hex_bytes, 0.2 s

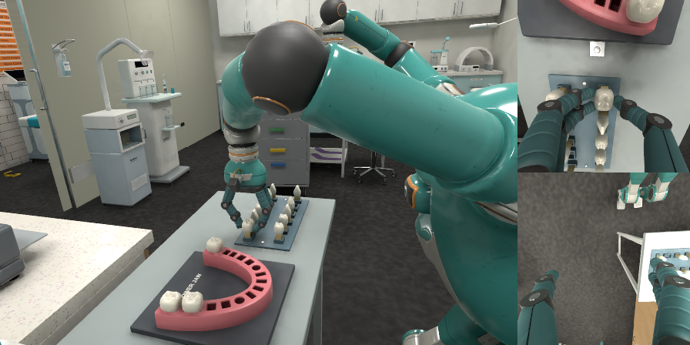R 210 139 1011, 0 100 0, -30 0 -95, 126, tips 0 -75 146, 12 74 147, -12 74 147. L -41 346 647, 0 100 0, -95 0 30, 23, tips 0 21 146, 12 -20 147, -12 -18 147. Base. Camera 391, -2 34 94, 100 6 0

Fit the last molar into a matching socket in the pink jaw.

800800800800800800000800800800800800800800800800800800800800800800F338007B97EE80082C7F9800800800800800800
